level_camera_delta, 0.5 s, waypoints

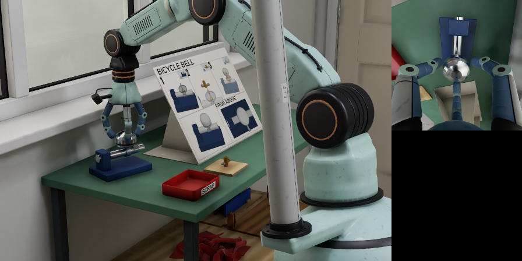R -193 507 1699, 0 100 0, -23 0 97, 62, tips 0 -39 146, 34 20 147, -34 20 147. Camera 612, 0 28 96, 100 1 0

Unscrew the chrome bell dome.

R500502500500614500501t500500500i500500500m500501500
